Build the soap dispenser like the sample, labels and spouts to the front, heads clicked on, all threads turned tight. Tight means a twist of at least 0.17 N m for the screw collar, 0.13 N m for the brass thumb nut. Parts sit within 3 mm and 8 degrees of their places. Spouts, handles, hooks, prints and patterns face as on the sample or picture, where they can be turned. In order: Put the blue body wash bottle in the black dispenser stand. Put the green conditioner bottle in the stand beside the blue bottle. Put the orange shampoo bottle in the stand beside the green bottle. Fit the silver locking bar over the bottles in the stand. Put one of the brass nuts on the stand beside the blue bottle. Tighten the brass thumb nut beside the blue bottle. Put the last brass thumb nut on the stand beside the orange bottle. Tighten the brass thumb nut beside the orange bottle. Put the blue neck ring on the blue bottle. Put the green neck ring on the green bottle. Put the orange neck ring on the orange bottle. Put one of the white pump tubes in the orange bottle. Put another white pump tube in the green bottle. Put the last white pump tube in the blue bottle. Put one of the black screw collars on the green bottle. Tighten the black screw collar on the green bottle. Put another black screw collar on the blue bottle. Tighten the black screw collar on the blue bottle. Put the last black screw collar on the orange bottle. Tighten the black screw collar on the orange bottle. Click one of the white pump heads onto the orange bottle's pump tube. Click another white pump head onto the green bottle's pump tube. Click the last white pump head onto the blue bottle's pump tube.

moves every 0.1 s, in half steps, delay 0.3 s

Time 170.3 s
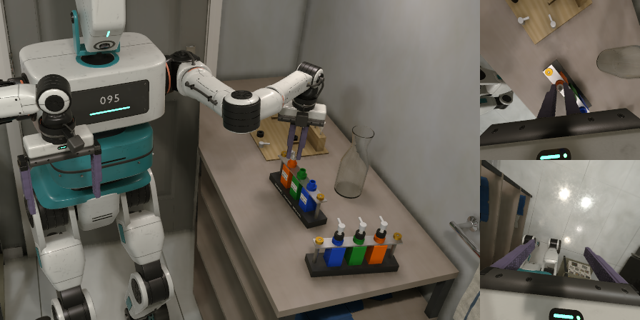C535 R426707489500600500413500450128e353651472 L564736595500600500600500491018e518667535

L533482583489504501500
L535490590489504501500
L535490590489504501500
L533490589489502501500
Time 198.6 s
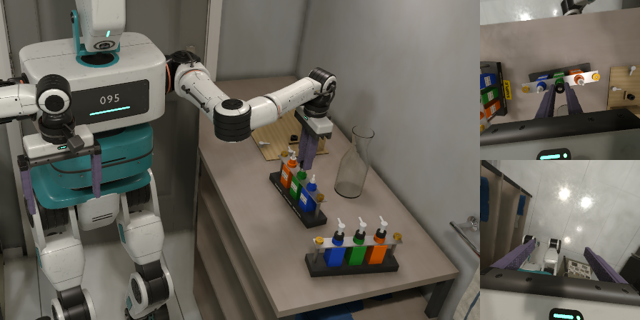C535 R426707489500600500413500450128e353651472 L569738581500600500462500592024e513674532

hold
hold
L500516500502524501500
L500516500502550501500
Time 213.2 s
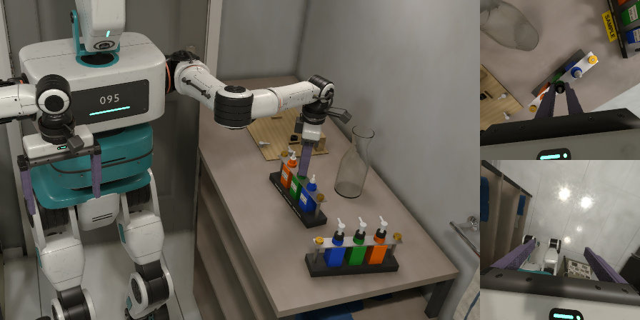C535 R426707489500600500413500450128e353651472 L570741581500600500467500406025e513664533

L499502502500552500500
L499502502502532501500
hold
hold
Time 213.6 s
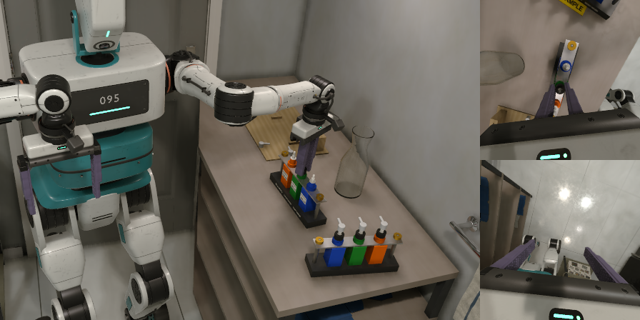C535 R426707489500600500413500450128e353651472 L570741581500600500427500432024e513662534

L502502501500508500510
hold
hold
hold
hold
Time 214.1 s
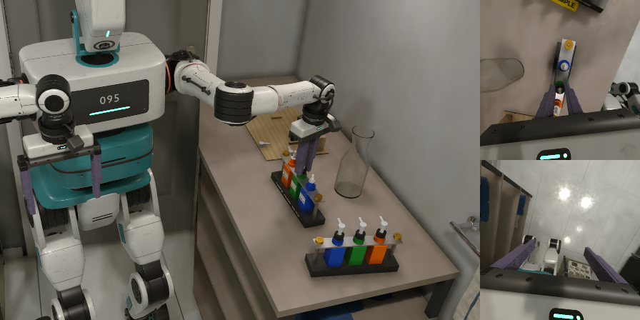C535 R426707489500600500413500450128e353651472 L570741581500600500424500435024e513662534

L501500498
L501498498
L500484500
L499466502
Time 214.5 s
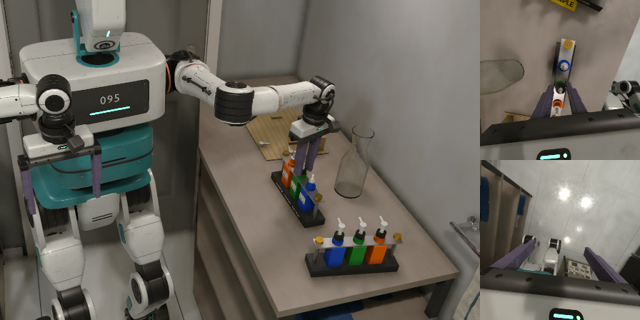C535 R426707489500600500413500450128e353651472 L570742582499600501422500437034e513662534

L494442513500492500500
L488426530500482500500
L478448560500466500500
L470484589500452500500
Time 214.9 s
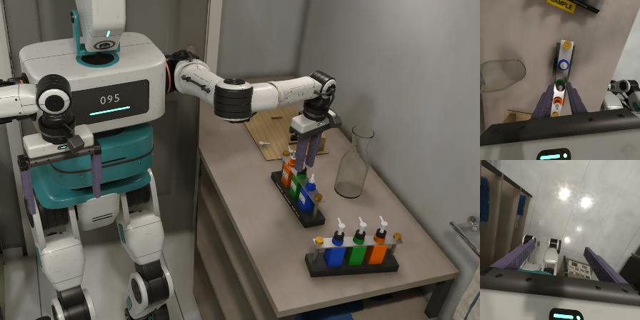C535 R426707489500600500413500450128e353651472 L569732584500600501425500434034e512658534

L466510600500446500500
L465520602500444500500
L463524602502444501500
L465526602502444501500
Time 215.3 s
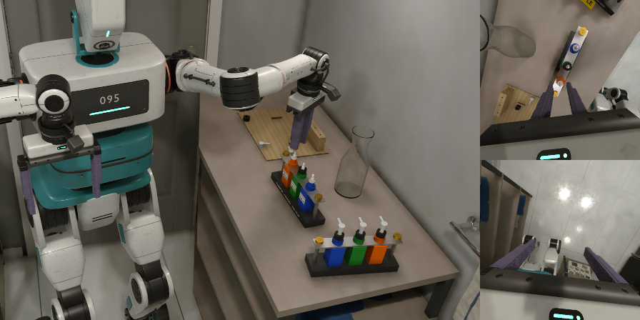C535 R426707489500600500413500450128e353651472 L562729603500600500454500411034e519655539

L466526600502444501500
L466524600502446501500
L464524600502446501500
L464524600500446500500
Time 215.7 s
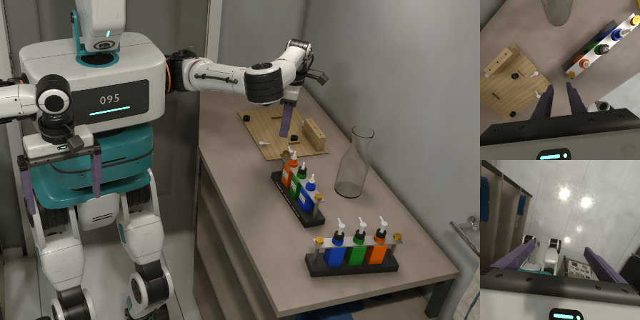C535 R426707489500600500413500450128e353651472 L555734623500600500490500400034e534656551

L466524600501446498500
L465524602503444499500
L466524600502444501500
L466524600502446501500
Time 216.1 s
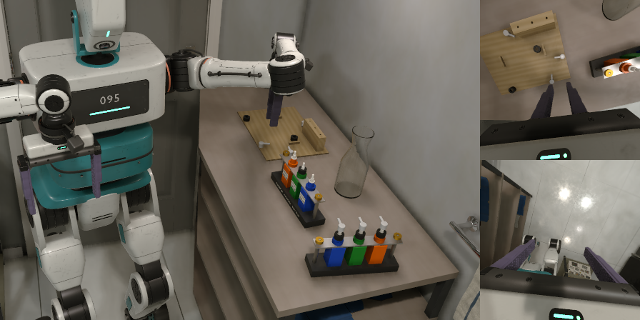C535 R426707489500600500413500450128e353651472 L546740648500600500537500407034e548658571

L466524600502446501500
L464524600503446499500
L465528596503448499500
L470534589502452501500
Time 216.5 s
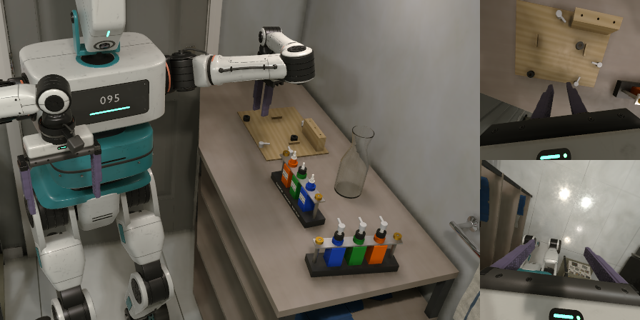C535 R426707489500600500413500450128e353651472 L538745670500600500572500431034e555663595

L479540561502468501500
L490544528503484499500
L497534508
L502520501
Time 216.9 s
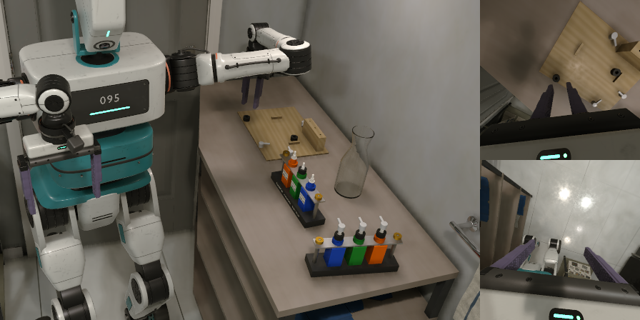C535 R426707489500600500413500450128e353651472 L532752686499600500589500455034e555669616

L503508499500500500500
L500502500
hold
hold
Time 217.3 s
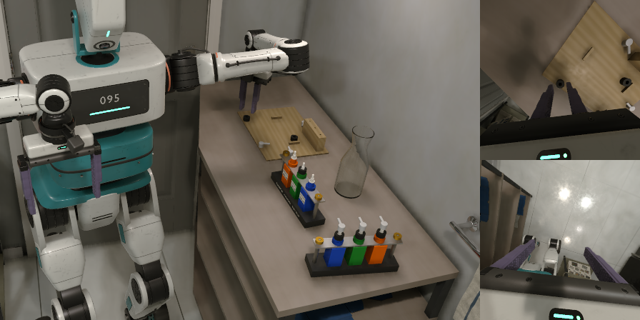C535 R426707489500600500413500450128e353651472 L532758687500600500590500457034e555670618

hold
L501508498
L500516500
L500528500
L500536500
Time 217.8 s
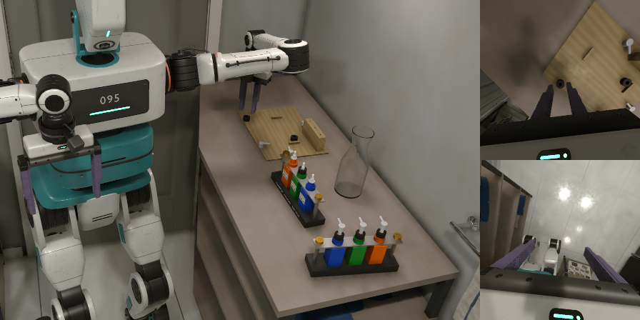C535 R426707489500600500413500450128e353651472 L532758687500600500590500457034e555670618

L500532500
L500522500
L500510500
hold
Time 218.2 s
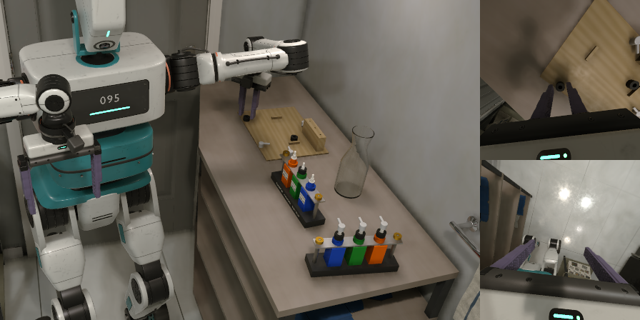C535 R426707489500600500413500450128e353651472 L532765687500600500590500457034e554671620

hold
L500500500500500500486
hold
hold
hold
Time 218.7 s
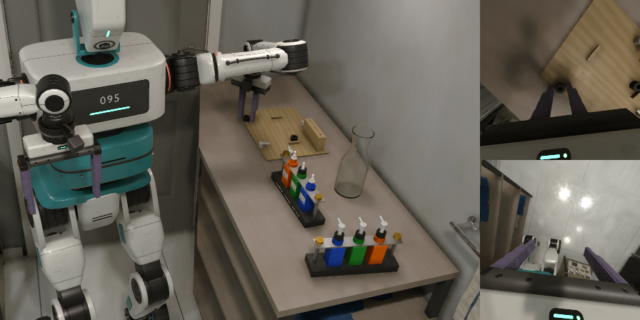C535 R426707489500600500413500450128e353651472 L532766687500600500590500457029e554671620

hold
L500500500500500500494
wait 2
L501486498
L502470494500496500500
L510458472500484500500
L518450447500472500500
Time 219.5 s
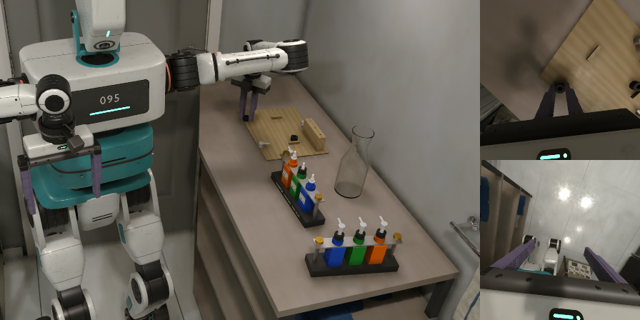C535 R426707489500600500413500450128e353651472 L532765687500600500590500457024e554670620

L526454424500462500500
L530462413498454499500
L531468407497450501500
L531468407497450501500
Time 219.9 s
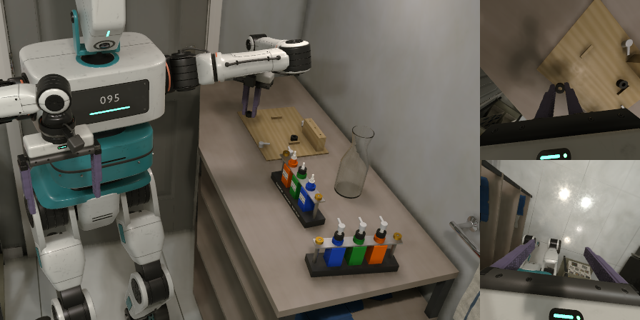C535 R426707489500600500413500450128e353651472 L536755676500600501597500476024e556665606

L531468407498450499500
L531468407498450499500e471494397
L531468407497450501500
L533468410497450501500
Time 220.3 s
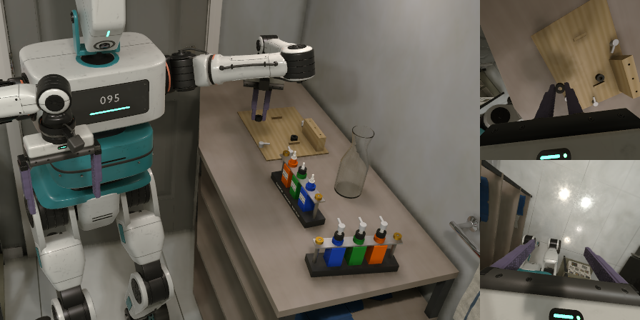C535 R426707489500600500413500450128e353651472 L543748655501600501599499514024e552660583

L533466410498450499500
L531466407498450499500
L531468407498450499500
L533468410497450501500
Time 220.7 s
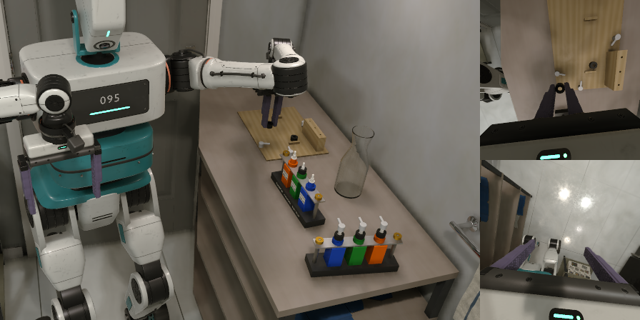C535 R426707489500600500413500450128e353651472 L550740635500600501587499550024e543660561

L533466410497450501500
L533466408500450500500
L531468407500450500500
L531468407498450499500
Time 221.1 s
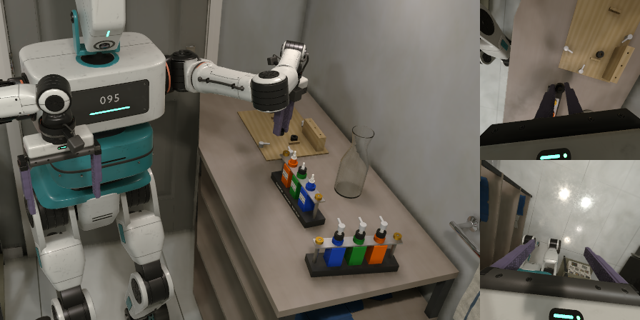C535 R426707489500600500413500450128e353651472 L558733614500600500562500579024e529662544

L533468410498450499500
L533468410498450499500
L533468408498450499500
L533470410498450499500
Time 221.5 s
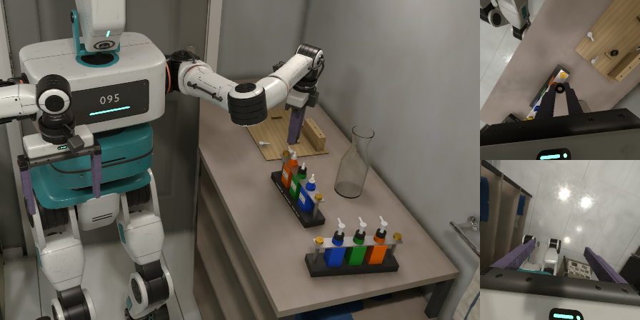C535 R426707489500600500413500450128e353651472 L565726594500600501528499596024e517666535

L529484415498454499500
L525500426498460499500
L517516457498474499500
L507528485
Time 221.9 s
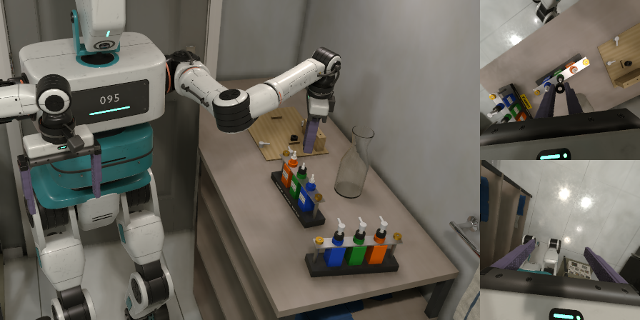C535 R426707489500600500413500450128e353651472 L572720574500600501492499600024e511668531

L503528499
L499518502
L499508502
hold
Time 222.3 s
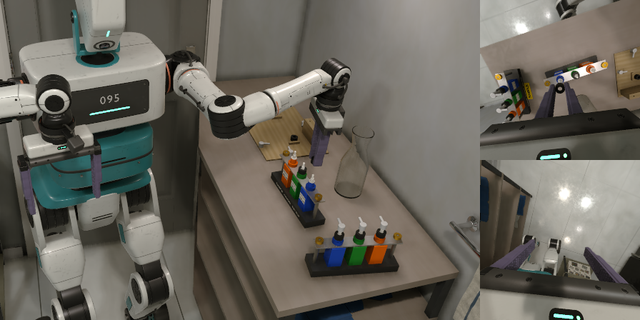C535 R426707489500600500413500450128e353651472 L574725568500600500480499598024e510671531

hold
L500500500
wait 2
L502510501
L502522501
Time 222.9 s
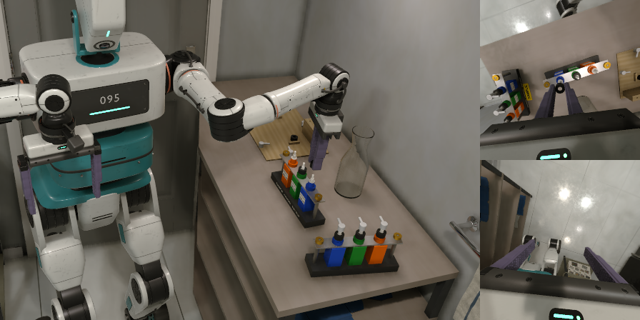C535 R426707489500600500413500450128e353651472 L574726568500600500480500598024e510672530

L501530503
L503534503
L502532501
L500530500
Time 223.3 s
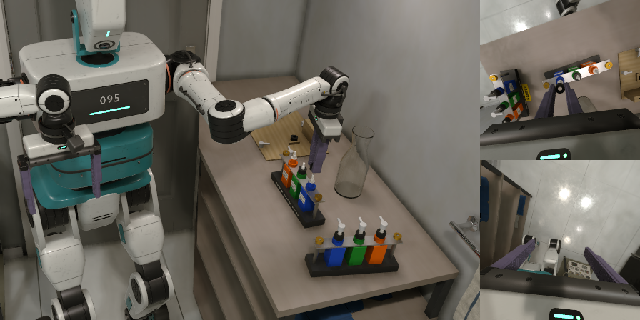C535 R426707489500600500413500450128e353651472 L574731568500600500480500598024e510674530

L500526500
L500526500
L500524500
L500520500
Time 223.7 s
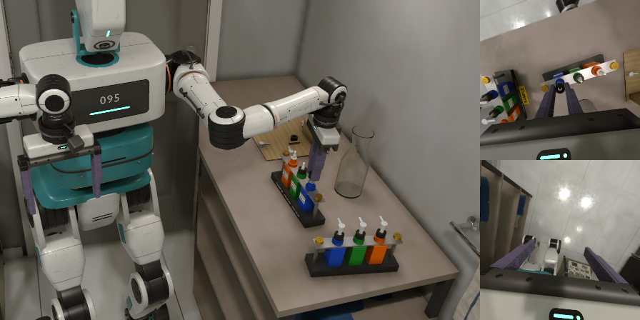C535 R426707489500600500413500450128e353651472 L575737569500600500480499598024e511678530

L500510500
hold
hold
L500504500500548500500e496490499
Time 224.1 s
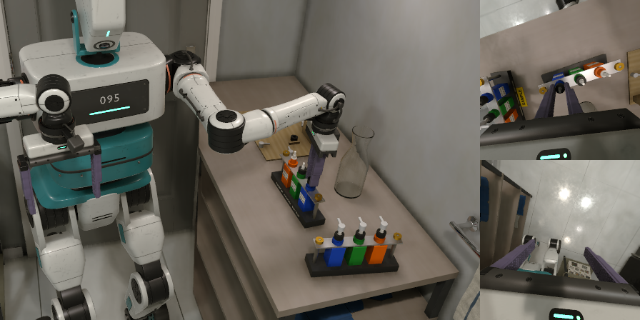C535 R426707489500600500413500450128e353651472 L575740569500600500480500598024e510679530

L500502500500598500500
L500502500500614500500
L502502501500616500500
L502502501501616498500
L500502500501616498500
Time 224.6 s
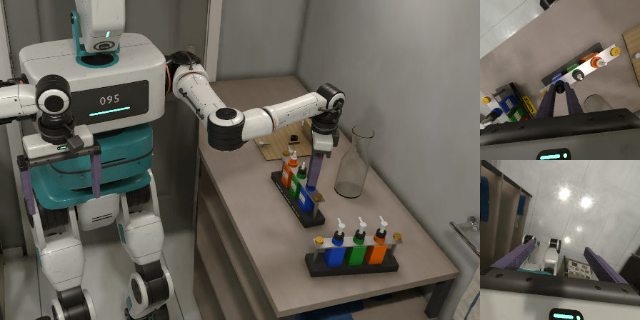C535 R426707489500600500413500450128e353652473 L575740569500600500538500593024e510678530

L500502500500616500500
L502502501500616500500
L502502501501614498500
L502502501501614498500
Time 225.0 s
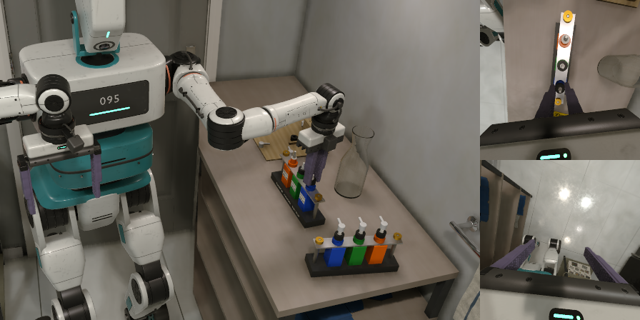C535 R426707489500600500413500450128e353652473 L574740569500600500592500540024e510677530

L503502499500616500500
L503502499500616500500
L500502500499614497500
L500502500499614497500
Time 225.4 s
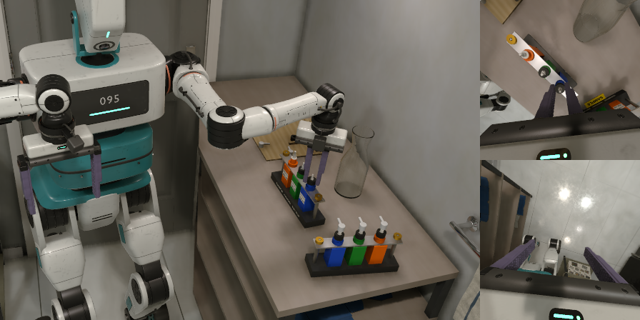C535 R426707489500600500413500450128e353652473 L575740569500600500589500454024e510676530

L500502500500616500500
L501502498500616500500
L500502500500616500500
L500502500500616500500
